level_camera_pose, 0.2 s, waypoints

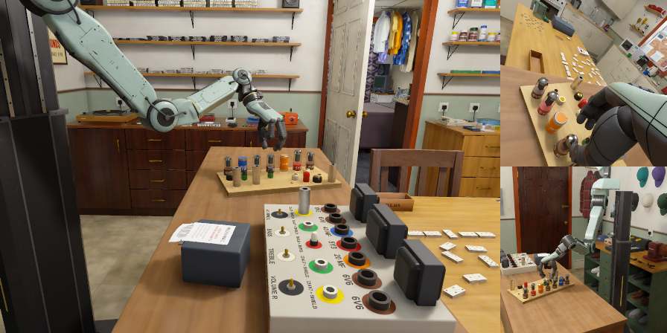R 80 271 1180, 4 100 -3, 75 -6 -66, 38, tips 19 28 149, 31 84 150, 8 84 150, -13 48 80. Base. Camera 388, 0 29 96, 100 -1 0
R520568545504600497575494434038t500500500i500500500m500500500r500500500 B500500500

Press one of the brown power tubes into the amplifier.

R520568545504600497575495434038i500501500
